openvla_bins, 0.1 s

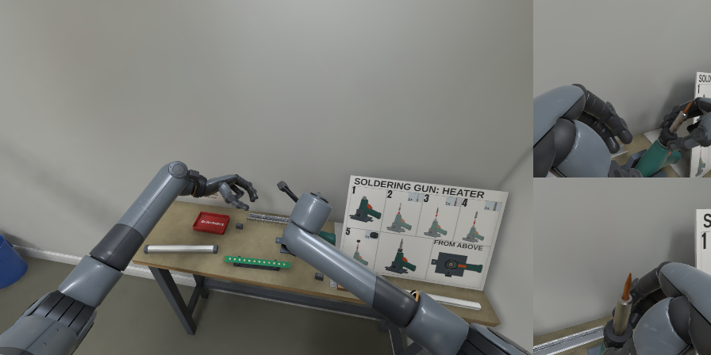R 109 106 728, -30 45 84, 77 -40 50, 31, tips 17 24 123, 26 71 125, 6 71 124, -13 40 61. L -53 70 704, 75 66 5, -45 57 -69, 27, tips 17 -25 123, 25 -68 125, 6 -68 124, -13 -41 67. Base. Camera 708, 0 -78 -63

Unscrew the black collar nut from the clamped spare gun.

128 128 128 128 153 148 84 128 128 128 128 128 128 128 128 128 128 128 129 128 128 128 128 128 128 72 128 128 128 128 128 128 128 128 128 128 128 128 128 128 128
